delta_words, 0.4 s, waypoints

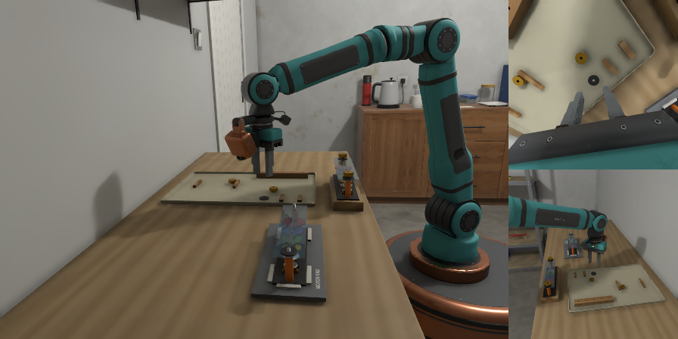R 12 274 940, 0 100 0, 73 0 -68, 36. Camera 1160, -1 27 96, 100 5 0

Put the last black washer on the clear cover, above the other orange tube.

R right 1 down 70 near 2
